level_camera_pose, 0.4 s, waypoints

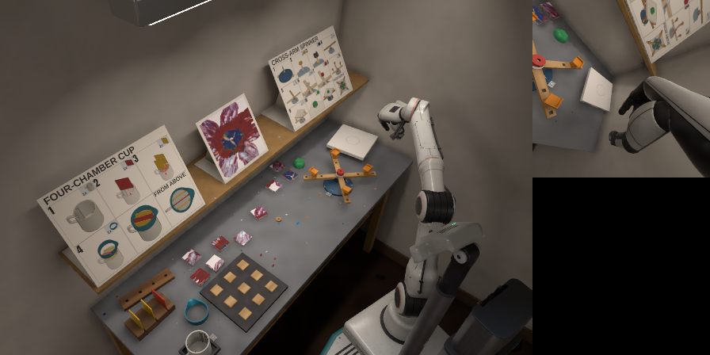R 557 1131 1442, 36 89 29, -57 -4 82, 26, tips 21 34 177, 21 100 178, 9 62 105, -14 57 94, -30 55 85. Base. Camera 2202, 0 70 71, 100 0 0
R639783611536589529443496582026t500500500i500500500m500500500r500500500l500500500 B500500500

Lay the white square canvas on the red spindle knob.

R639783611536589529443496582014t499517497i502510501m499496499r500497499l501498499
